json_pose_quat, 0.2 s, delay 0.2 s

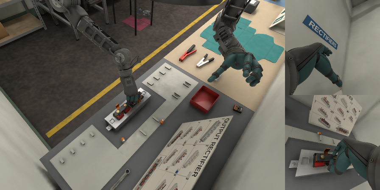R 298 -203 70, 1 -1 -100, 93 37 1, 7, tips 18 31 106, 18 63 108, 7 44 73, -10 40 65. L 460 93 445, 77 -62 -15, -50 -44 -75, 96, tips 15 12 123, 21 -106 124, 4 -106 125, -13 -107 122. Base. Camera 800 -137 805, -58 -2 -81, -7 100 3
{"right": {"position": [0.298, -0.203, 0.070], "rotation": [0.007, 0.559, 0.829, 0.001], "gripper": 0.007, "thumb": [0.018, 0.031, 0.106], "index": [0.018, 0.063, 0.108], "middle": [0.007, 0.044, 0.073], "ring": [-0.010, 0.040, 0.065]}, "left": {"position": [0.460, 0.093, 0.445], "rotation": [0.060, -0.548, 0.525, -0.648], "gripper": 0.096, "thumb": [0.015, 0.012, 0.123], "index": [0.021, -0.106, 0.124], "middle": [0.004, -0.106, 0.125], "ring": [-0.013, -0.107, 0.122]}, "base": [0.000, 0.000, 0.000]}

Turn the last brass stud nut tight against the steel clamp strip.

{"right": {"position": [0.320, -0.214, 0.070], "rotation": [0.008, 0.558, 0.830, -0.001], "index": [0.018, 0.062, 0.107], "middle": [0.007, 0.044, 0.074], "ring": [-0.010, 0.040, 0.066]}}
